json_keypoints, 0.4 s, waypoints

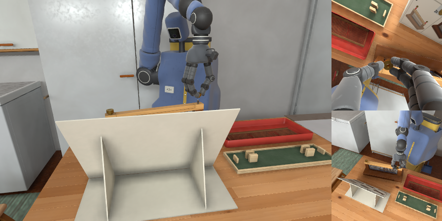R 541 225 1083, 1 -1 -100, 77 -63 1, 14, tips 0 -18 176, 15 19 178, -15 18 178. Base. Camera 1318 403 1283, -87 -36 -33, -37 93 -2
{"arm": {"points": [539.9, 226.4, 1202.6, 527.3, 236.2, 1082.4, 554.0, 214.4, 1082.8], "thumb": [0.0, -18.4, 176.0], "index": [15.2, 19.4, 177.7], "middle": [-15.2, 17.9, 177.8]}, "base": [0.0, 0.0, 0.000]}

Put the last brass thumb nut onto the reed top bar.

{"arm": {"points": [493.5, 200.8, 1198.0, 483.4, 200.4, 1078.0, 503.5, 199.1, 1078.0], "thumb": [0.0, -3.5, 170.1], "index": [15.2, 7.0, 173.3], "middle": [-15.2, 6.2, 173.5]}, "base": [0.0, 0.1, 0.000]}
